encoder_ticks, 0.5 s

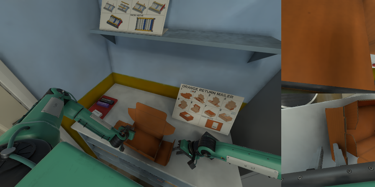R joints 72 40 -112 112 -111 36 -103, 444 -62 75, 0 50 -87, 2 87 50, 25. L joints 63 53 -123 117 -14 -65 115, 490 264 41, 76 -1 -65, 1 100 0, 2. Torso joints 747. Base. Camera 130 33 766, 68 31 -66, 41 -91 0
2865,2498,769,3317,789,2456,882,25,2766,2648,650,3381,1883,1312,3362,2,747,0,0,2048

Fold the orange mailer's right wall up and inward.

2860,2390,815,3299,746,2513,992,56,2760,2644,649,3371,1872,1316,3368,0,747,0,0,2048
